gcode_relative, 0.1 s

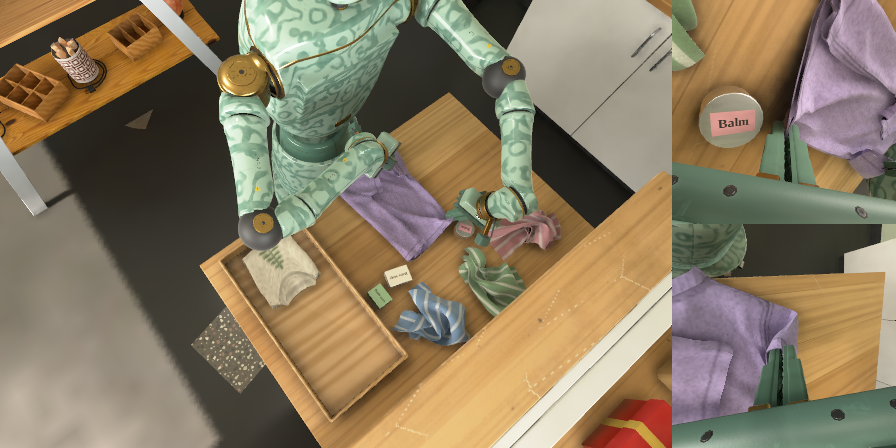R 351 13 55, -10 57 -82, -13 81 58, 2. L 580 40 33, -40 -21 -89, -83 -34 45, 3. Base. Camera 699 -430 1011, -28 20 -94, 61 79 -1

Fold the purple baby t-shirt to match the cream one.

T1 G91 G1 X1.0 Y-6.1 Z0.6 A0.0 B0.0 C0.0 S0.0
T2 G91 G1 X-0.1 Y-0.9 Z1.1 A1.4 B0.5 C3.5 S3.2
